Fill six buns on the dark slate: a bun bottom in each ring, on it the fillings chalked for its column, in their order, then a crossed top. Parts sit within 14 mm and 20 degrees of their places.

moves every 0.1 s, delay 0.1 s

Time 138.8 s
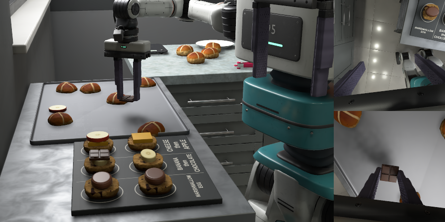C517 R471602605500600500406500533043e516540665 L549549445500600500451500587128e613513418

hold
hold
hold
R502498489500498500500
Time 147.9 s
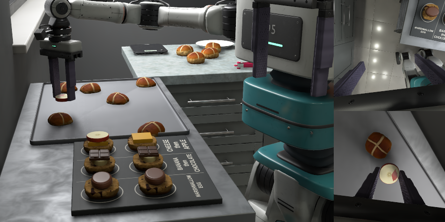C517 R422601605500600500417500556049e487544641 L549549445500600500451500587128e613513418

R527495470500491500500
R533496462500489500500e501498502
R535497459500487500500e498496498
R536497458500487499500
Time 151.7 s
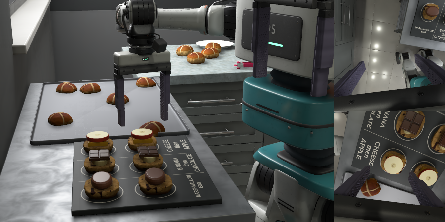C517 R485597539500600501409500458100e474542611 L549549445500600500451500587128e613512419

R502499514501481500500
R502499513501481500500
R501500514501481500500
R501500514500481500500
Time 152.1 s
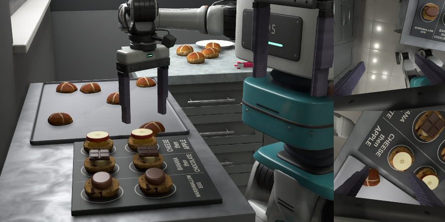C517 R486596545500600502428501431100e475543618 L549549445500600500451500587128e613512419

R502500514500481500500
R502501514501481500500
R501502514501481499500
R501502514501482499500
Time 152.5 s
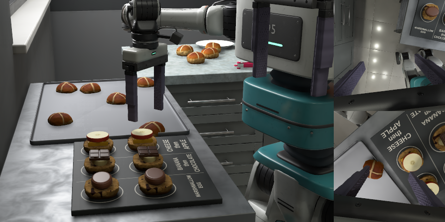C517 R487596551499600502448501415100e477543623 L549549445500600500451500587128e613512419

R502502514501482500500
R502502514501481500500
R501503514500481499500
R501505513500481499500
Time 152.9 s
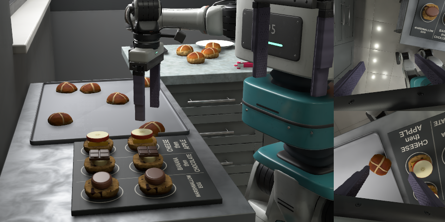C517 R487597557499600503474502404100e479544628 L549549445500600500451500587128e613512419

R501506514501481500500
R502508514501481500500
R501510512501483499500
R501512510501486499500
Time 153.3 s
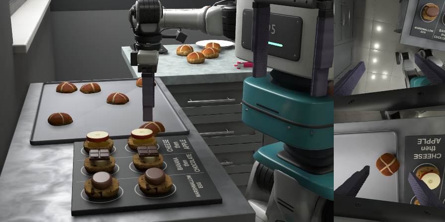C517 R488600563499600503502503400100e483545635 L549549445500600500451500587128e613512419

R501512507500491500500
R501511504500495500500
R500507502
hold
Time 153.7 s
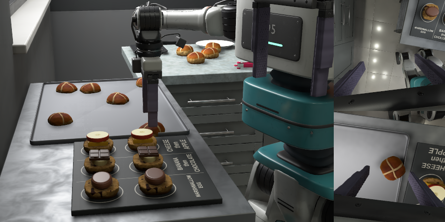C517 R488605566499600504518504402100e485547638 L549549445500600500451500587128e613512419

hold
hold
R500506500
R500513500
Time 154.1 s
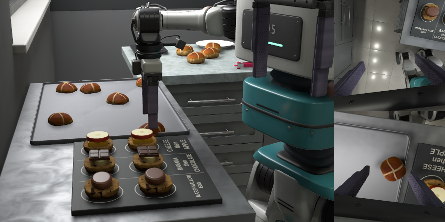C517 R488606566499600504518504402100e485547638 L549549445500600500451500587128e613512419

R500516501
R500515500
R500511500
R499506500
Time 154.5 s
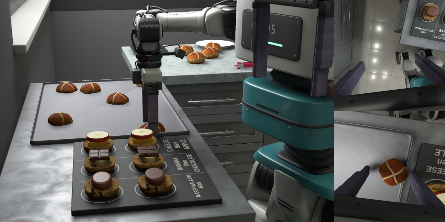C517 R488612566500600504518504402100e486549639 L549549445500600500451500587128e613512419

R499503503
R499501506
R499500507
R499499505
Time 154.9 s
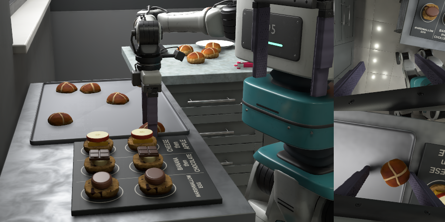C517 R488613568499600503518504402100e487549641 L549549445500600500451500587128e613512419

R500498503
R500495502
R500493502
R500491501
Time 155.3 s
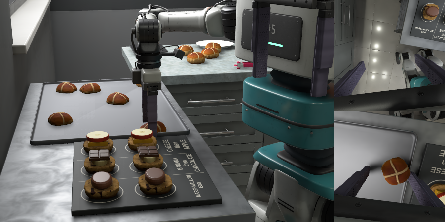C517 R488612569499600503518503402101e488549642 L549549445500600500451500587128e613512419

R500488501e499492499
R499484500
R500483500
R500484500
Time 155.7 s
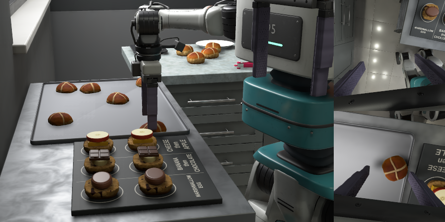C517 R488605569499600504518504402100e487546641 L549549445500600500451500587128e613512419

R500489500
hold
hold
hold
R500500499498503500486
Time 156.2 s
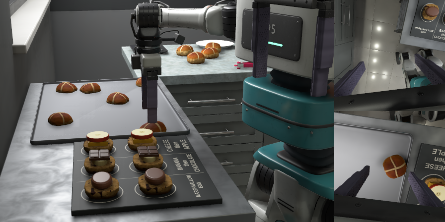C517 R488603569499600504518504402100e487545641 L549549445500600500451500587128e613512419

R500500499496506499500
R501499500497511499500
R501499499499515499500
R501500499500517499500
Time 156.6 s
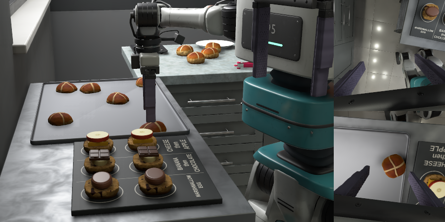C517 R488602569500600500509500400100e489545643 L549549445500600500451500587128e613512419

R501500499500518499500
R501500499500519499500
R501501499500520499500
R501501499500520499500
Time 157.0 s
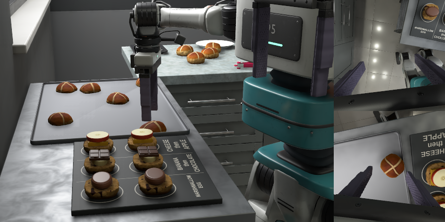C517 R488602568502600499481500402086e488545643 L549549445500600500451500587128e613512419

R501500499500519499500
R501500499499519499500
R501500499499519499500
R501500499499519499500
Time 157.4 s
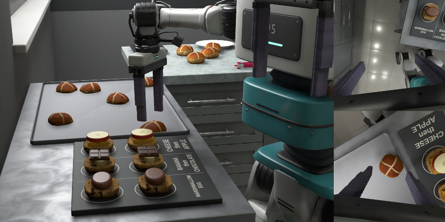C517 R489603568503600498453500412086e489545644 L549549445500600500451500587128e613512419

R501501498499519499500
R502501498499519499500
R501500499499518499500
R501500499500517499500
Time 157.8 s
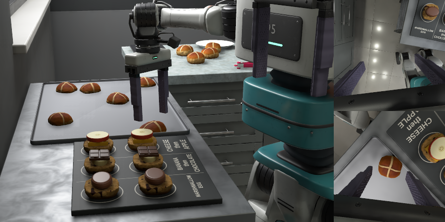C517 R489603567504600495427499431086e490545645 L549549445500600500451500587128e613512419

R501501499500515499500
R501501500499510499500
R500501500499506500500
hold
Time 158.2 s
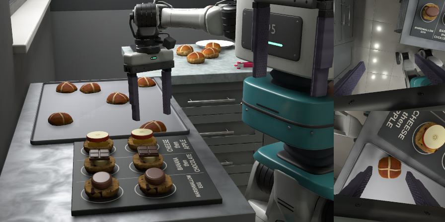C517 R489603567504600494416500446086e490546645 L549549445500600500451500587128e613512419

hold
hold
R500506500
R500513499
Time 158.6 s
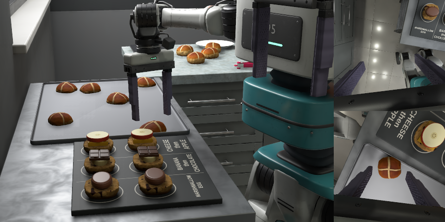C517 R489603567503600494415500448086e491546646 L549549445500600500451500587128e613512419

R500518500e501501501
R500519500
R500515500
R500510500
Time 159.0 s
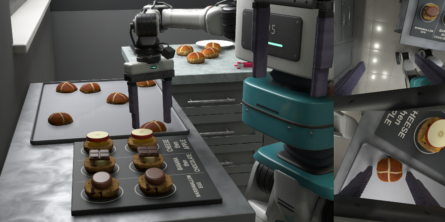C517 R489610567504600494415500447086e491547646 L549549445500600500451500587128e613512419

hold
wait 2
R500500500500500500474
hold
hold
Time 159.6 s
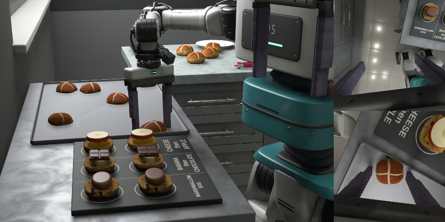C517 R489613567503600494415500447086e491547646 L549549445500600500451500587128e613512419

hold
hold
hold
R500495500
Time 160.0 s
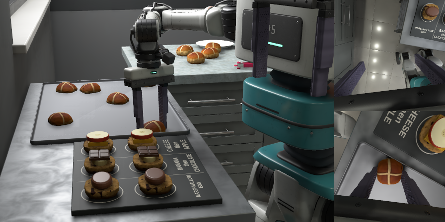C517 R489613567504600494415500447060e491547646 L549549445500600500451500587128e613512419

R500487499
R498478493500502500500
R496469482500504500500
R495471476500505500500
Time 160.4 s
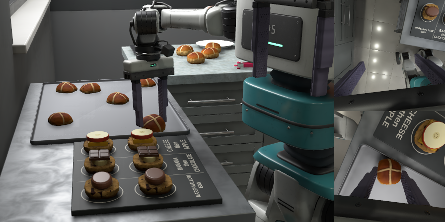C517 R489604563503600493414499450060e488546642 L549549445500600500451500587128e613512419

R495481477501504500500
R496491484500503500500
R498496493
R500499499
